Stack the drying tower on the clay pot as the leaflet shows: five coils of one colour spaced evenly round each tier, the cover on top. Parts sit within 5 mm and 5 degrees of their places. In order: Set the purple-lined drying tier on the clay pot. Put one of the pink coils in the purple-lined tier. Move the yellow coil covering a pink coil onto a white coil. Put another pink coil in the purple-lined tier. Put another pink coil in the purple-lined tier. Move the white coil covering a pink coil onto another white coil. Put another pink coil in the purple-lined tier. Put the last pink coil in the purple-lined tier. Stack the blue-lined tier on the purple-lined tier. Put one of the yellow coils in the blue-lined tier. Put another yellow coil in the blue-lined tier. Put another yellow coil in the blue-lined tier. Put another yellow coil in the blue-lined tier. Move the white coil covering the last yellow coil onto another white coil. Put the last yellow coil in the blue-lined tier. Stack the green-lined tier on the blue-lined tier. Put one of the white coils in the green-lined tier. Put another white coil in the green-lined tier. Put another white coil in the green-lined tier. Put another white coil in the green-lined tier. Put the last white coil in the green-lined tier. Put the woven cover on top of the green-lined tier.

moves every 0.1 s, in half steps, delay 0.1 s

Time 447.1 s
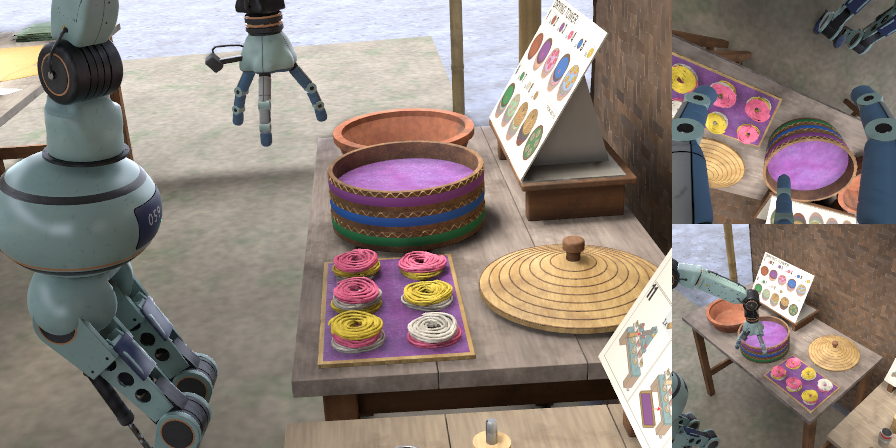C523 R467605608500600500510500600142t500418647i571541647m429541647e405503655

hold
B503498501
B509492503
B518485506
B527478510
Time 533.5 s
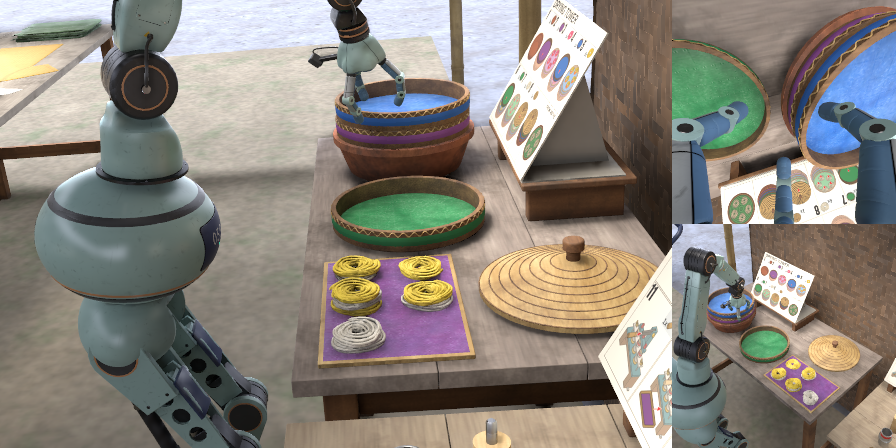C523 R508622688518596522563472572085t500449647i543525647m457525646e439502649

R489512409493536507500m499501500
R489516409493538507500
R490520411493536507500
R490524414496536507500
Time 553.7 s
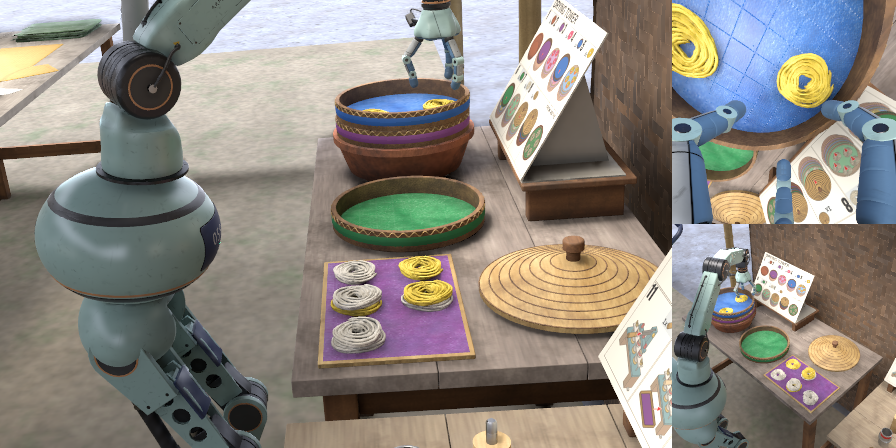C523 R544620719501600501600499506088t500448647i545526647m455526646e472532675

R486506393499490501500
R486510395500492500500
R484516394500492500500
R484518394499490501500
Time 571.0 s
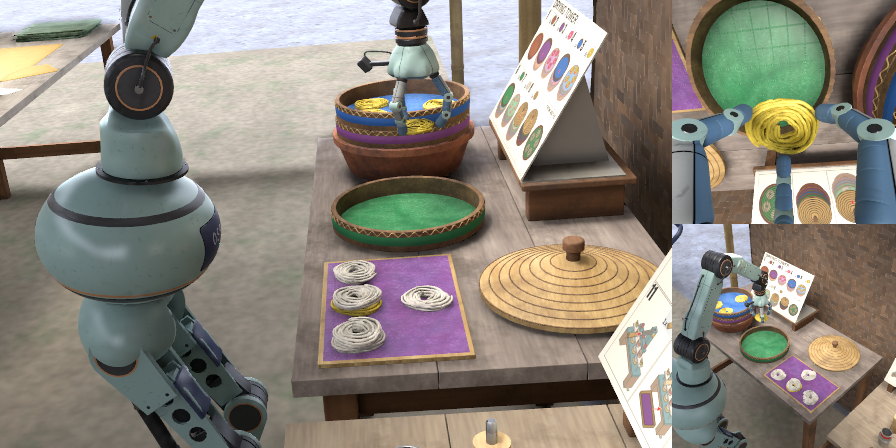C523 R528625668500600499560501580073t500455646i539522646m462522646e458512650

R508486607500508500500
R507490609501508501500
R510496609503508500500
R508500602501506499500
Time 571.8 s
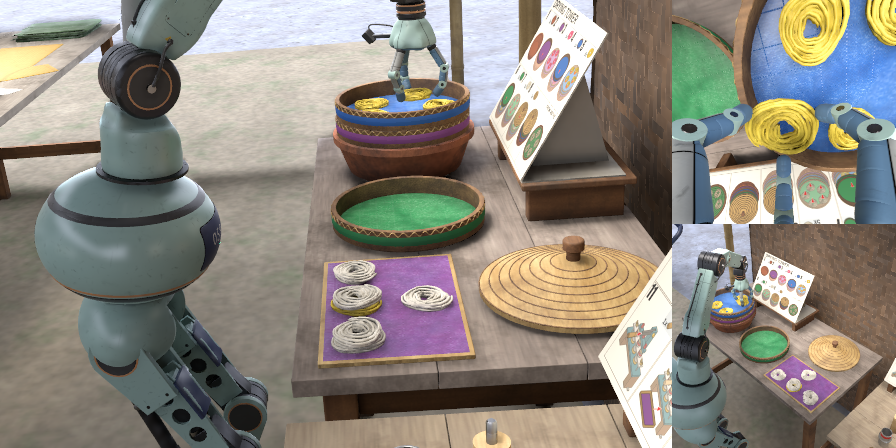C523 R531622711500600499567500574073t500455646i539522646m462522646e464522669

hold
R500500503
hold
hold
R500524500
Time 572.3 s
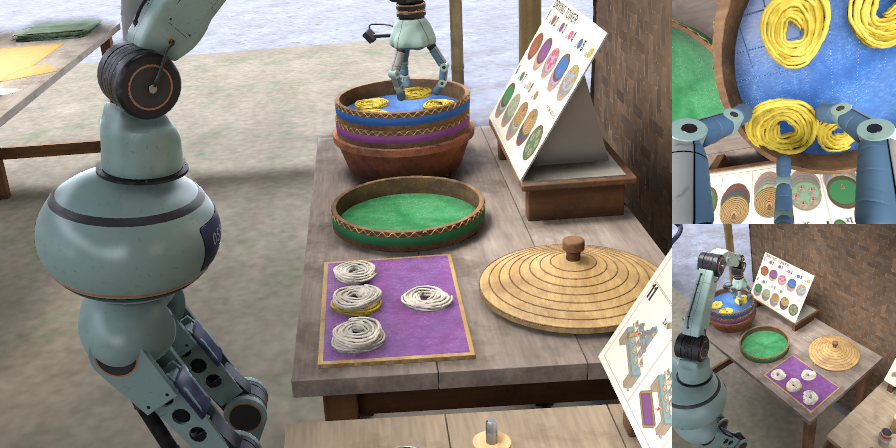C523 R531623715500600500567500574073t500455646i539522646m462522646e465523671

R500546500
R500554500i486491497
R500548500
R499534499
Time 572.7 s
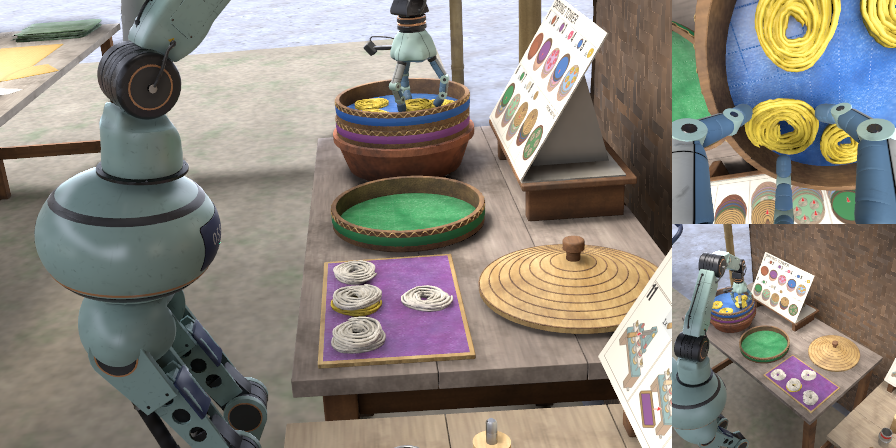C523 R531631715500600500567500574073t500455646i539522646m462522646e467526673

R500518500t500509499i489493498m511494498
Rt500503500i496498500m504498500
Rt500499500i501501500m499500500
Rt500497500i503502500m497502500
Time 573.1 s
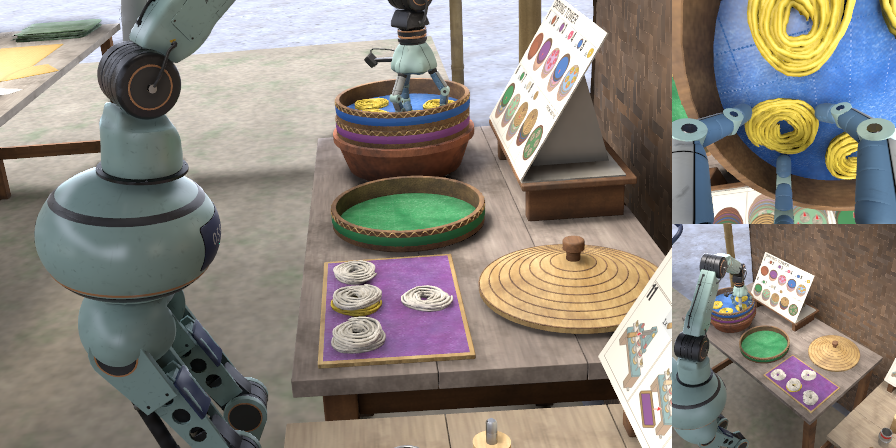C523 R531636715501600500567500574075t500454647i539522646m461522647e468528673

Rt500496500i503502500m497502500
hold
Ri502501500m498501500
Ri502501500
R500498500i502501500
R500486500i502501500
R500472500i501501500
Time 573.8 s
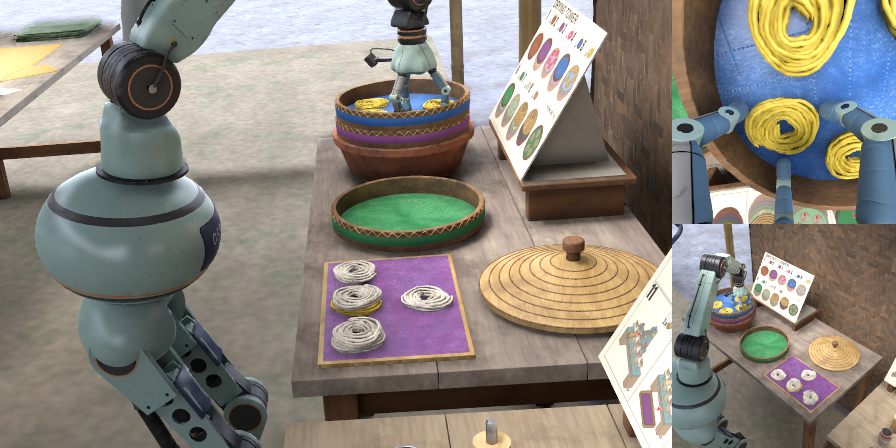C523 R531635715500600500567500574083t500450647i543524646m457524647e468527673

R499456499
R499446496500498500500t500497500i502502500m498502500
R494450480500496500500
R490464459499494501500t500498500
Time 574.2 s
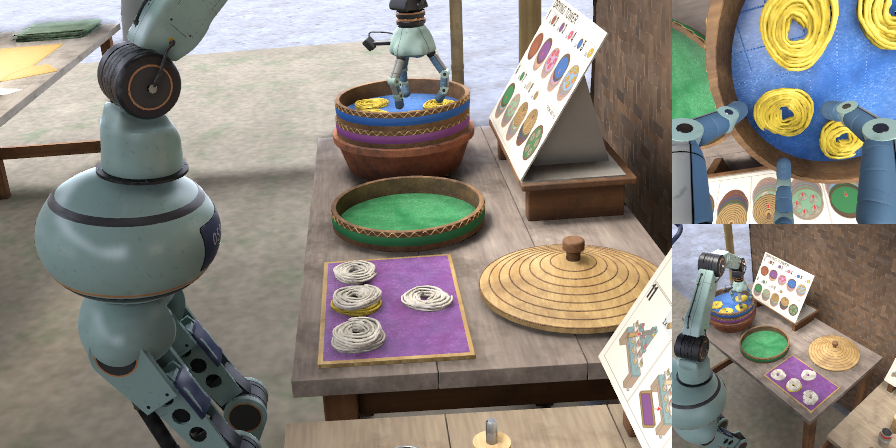C523 R531625714501600500566499575086t500449647i545526646m456525647e465524672

R484478434499490501500
R479486414500490500500
R475496401500490500500m499500500
R472504398499490501500
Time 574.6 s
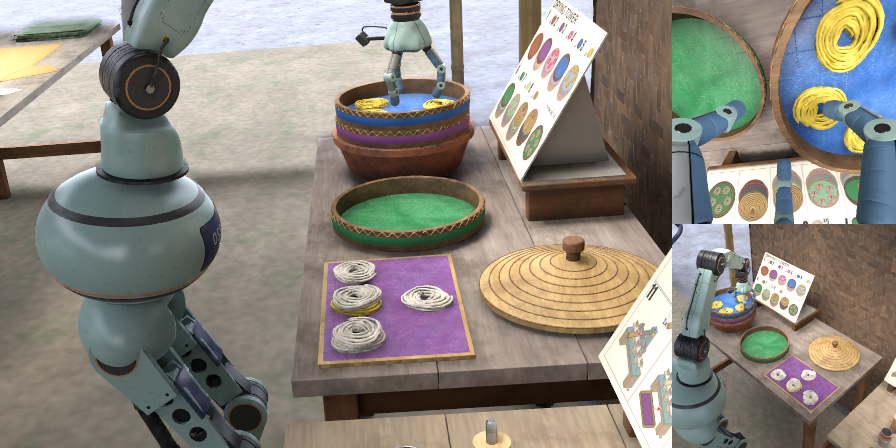C523 R527621698501600500561499579089t500448647i545526646m455526647e460516663

R473512400499490501500
R475518398499490501500
R475522398499490501500
R475524401500490500500
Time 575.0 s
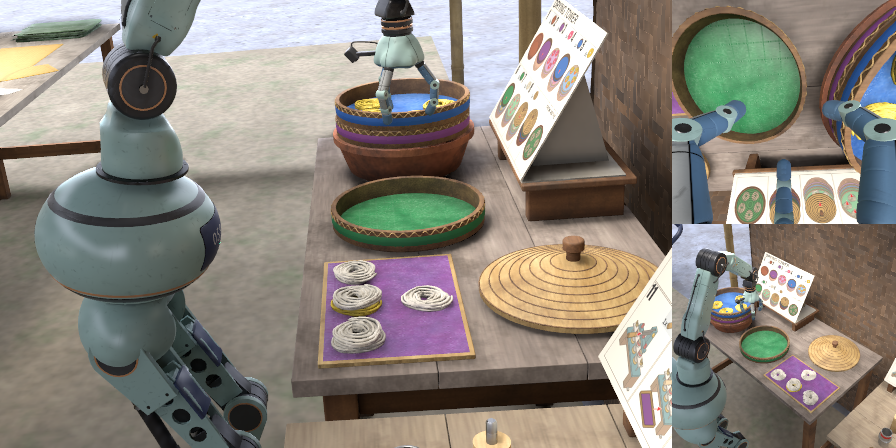C523 R521624676500600500555500584089t500448647i545526646m455526647e455510653

R475526401500490500500
R476528402499490501500
R475528404497492500500
R475530401497492500500
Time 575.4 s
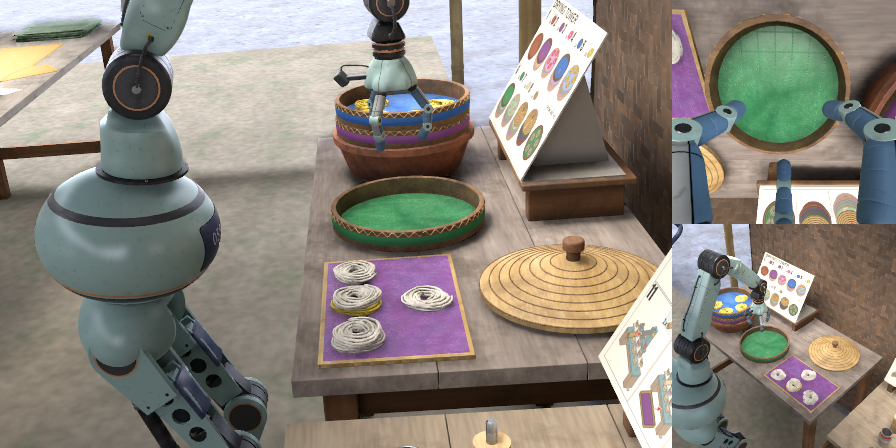C523 R516630654500600501548499588089t500448647i546526646m455526647e452508646

R475530401499492501500
R476530402499492501500
R476530402499492499500
R473532402499492499500
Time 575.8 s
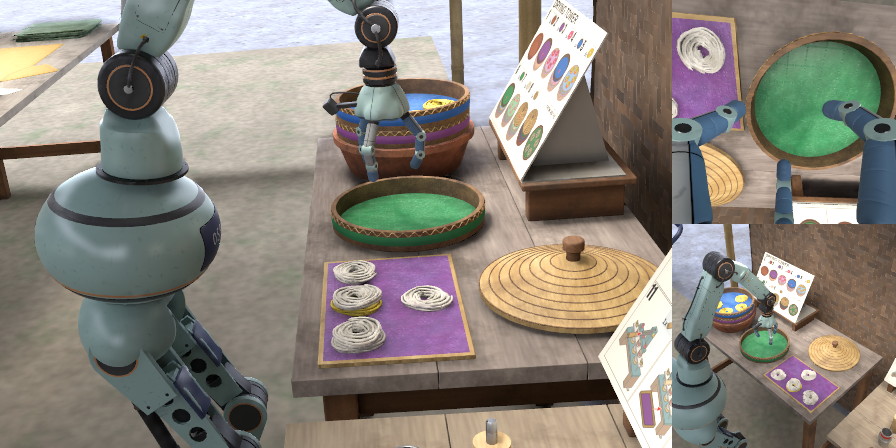C523 R511636632500600501543499590089t500448647i546526646m455526647e453508638

R475532404497492500500
R476532402497492500500
R476532402499494501500
R475532401499494501500
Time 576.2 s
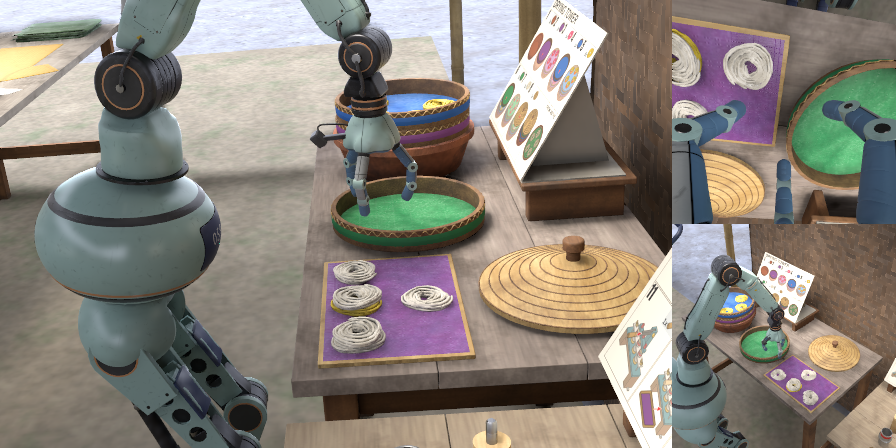C523 R505643611500600501537499593089t500448647i546526646m455526647e455510629

R475532401497494500500
R476532402499494499500
R476532402499494499500
R477532409497496500500
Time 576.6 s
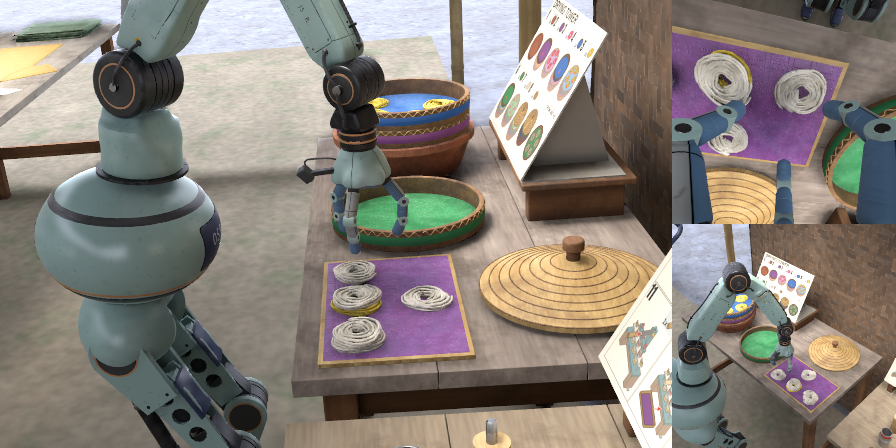C523 R500650589500600501533499594089t500448647i546526646m455526647e458515618

R479528419
R484522434
R487516451
R492510469
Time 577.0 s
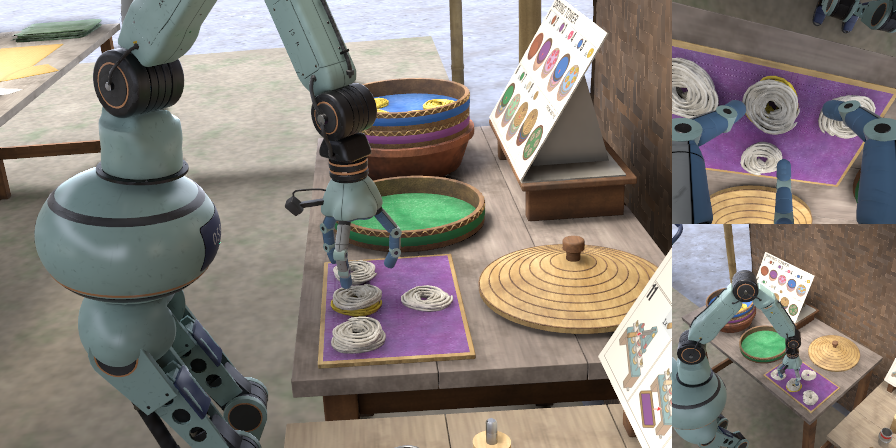C523 R496656573500600500532500595089t500448647i546526646m455526647e460521607

R496506484
hold
hold
hold
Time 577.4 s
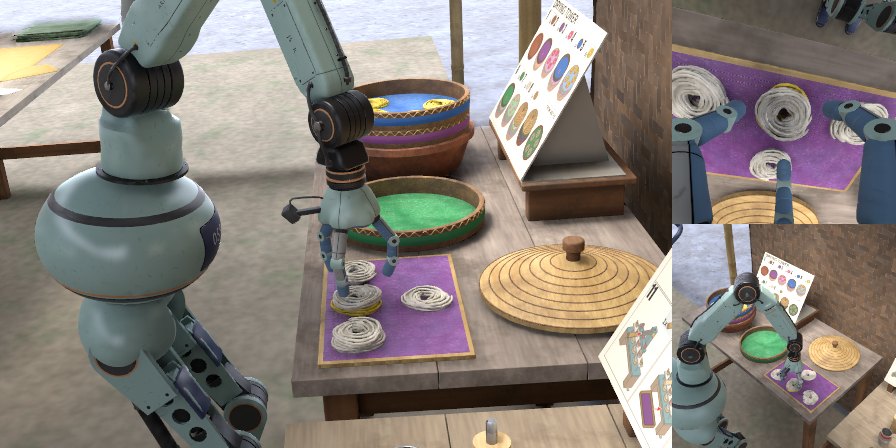C523 R495657570500600500532500595089t500448647i546526646m455526647e460522604

hold
R500516500
R497530500
R497536500
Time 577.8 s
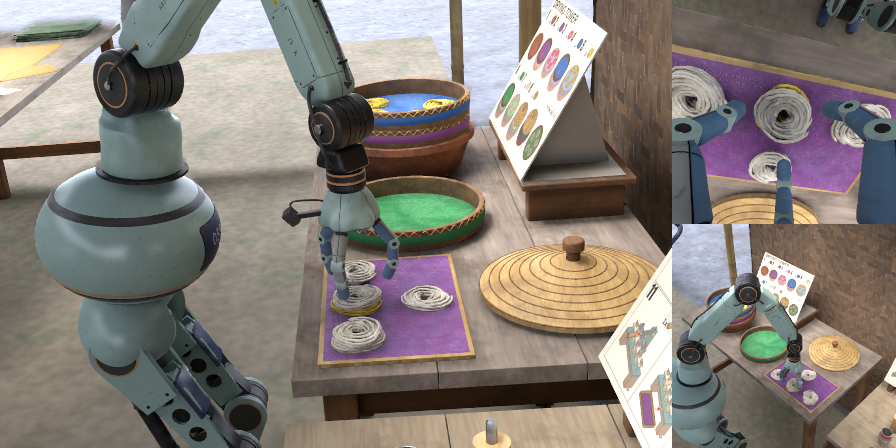C523 R495659570500600500532500595089t500448647i546526646m455526647e461523604

R499534501t500504500i496498500m504498500
R501522501t500510499i488493499m512493499
R500512500t500504500i497498500m503498500
Rt500512498i486492498m514492497
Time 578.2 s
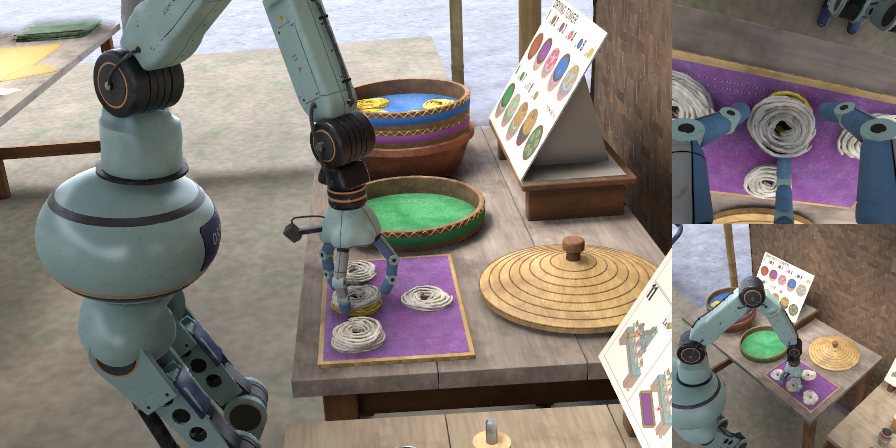C523 R495665570500600500532500595078t500453646i541523646m460523646e464527601

Rt500499500i501501501m499501500
Rt500505500i493496500m507496500
Rt500518496i477487494m523487494
Rt500531491i463478485m538479485
Rt500532490i461477483m540478483
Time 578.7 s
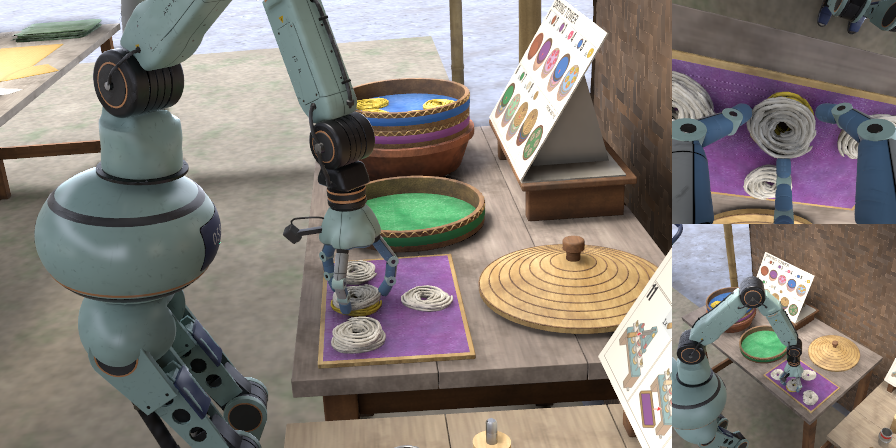C523 R495666570500600500532500595074t500455646i539522646m461522646e464527601

Rt500527493i466481487m534481487
Rt500522495i473485491m526484491
R500498500t500517497i479488494m520487494
R500486500t500513498i483491496m516490496
R501474504t500511498i486492497m513491497
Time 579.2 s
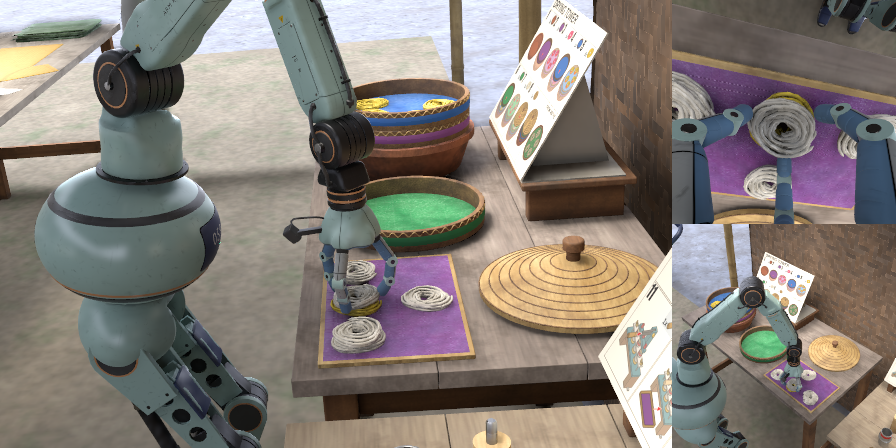C523 R495665570500600500532500595072t500455646i538522646m463522646e464527601

R500474523t500511498i487493497m512492497
R500482545m513492497
R501488572t500513498i485492497m515491497
R501492589t500514498i484490496m517490496
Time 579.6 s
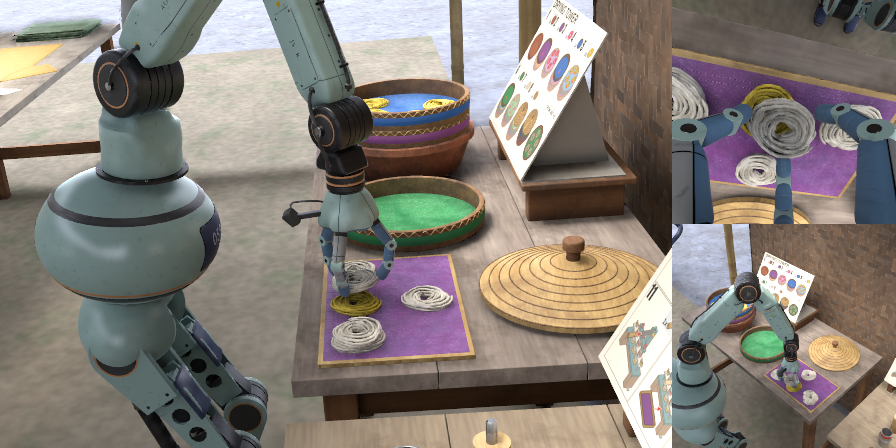C523 R495660577500600499532500595073t500455646i538522646m461522646e462523605

R501494589i483490496
R501496575
R500498557i484491496
R501498538
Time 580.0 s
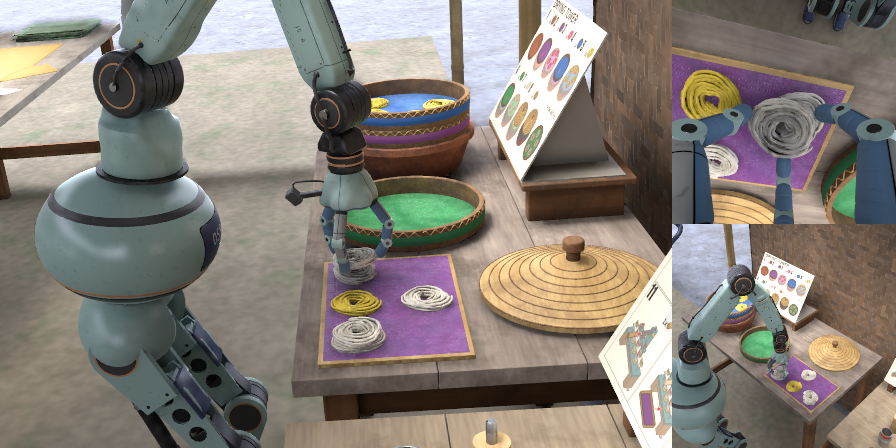C523 R495659595500600499532501595073t500455646i538522646m462522646e462519615

R500498520t500513498i485491497m516491497
hold
hold
hold
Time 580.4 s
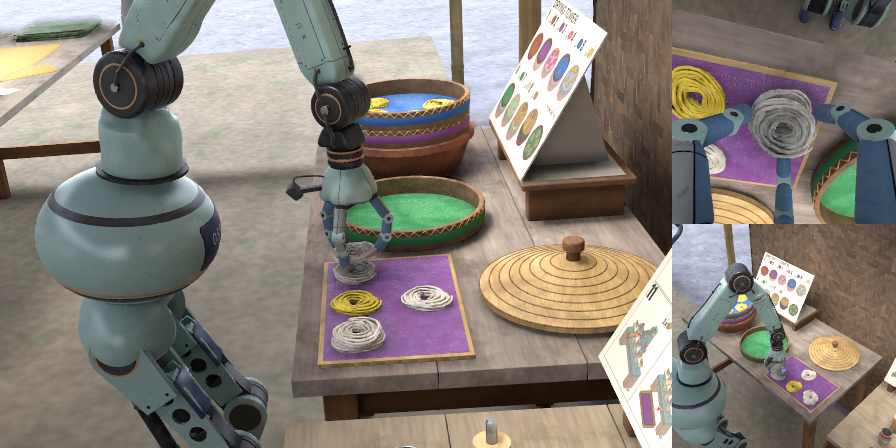C523 R495659598500600499532500595073t500455646i538522646m462522646e462518618

R501522499501500501500t500512498m515491497
R501540499
R501534499
R503518500t500509499i489493498m511493498
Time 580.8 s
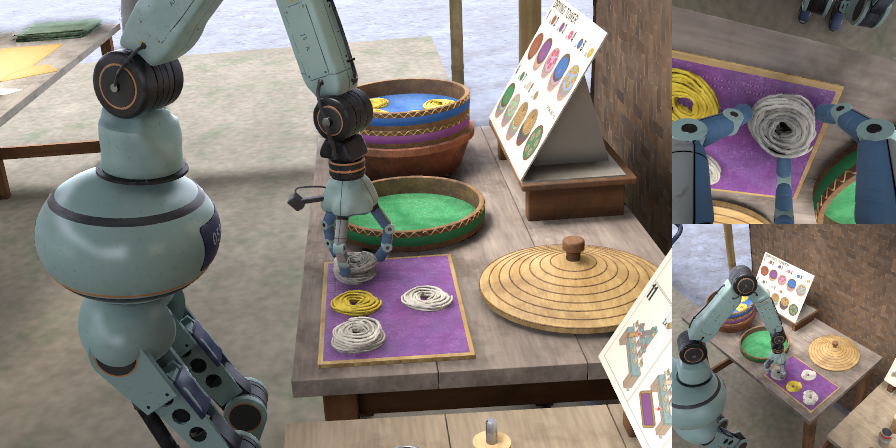C523 R495664598499600500532500595073t500455646i538522646m462522646e465521616

R500508500t500503500i496498500m504498500
Rt500499500i501501500m499501500
Rt500497500i502502500m497502500
Rt500496500i503502500m497502500
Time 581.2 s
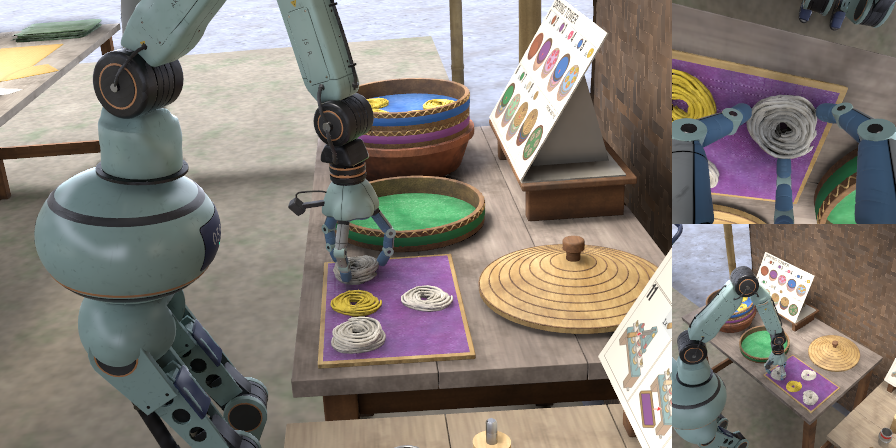C523 R495666598500600500532500595077t500454647i540523647m460523647e467522616

hold
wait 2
R500498500i501500500
R500488500
R500476500t500497500i503502500m497502500
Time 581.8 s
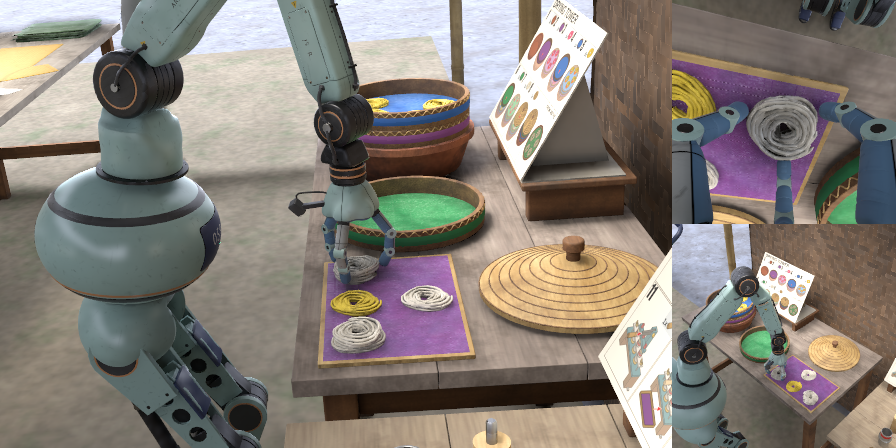C523 R495666598500600500532500595083t500450647i542525647m458524647e467522616

R500468492
R499464479i502501500
R499472456
R500482438
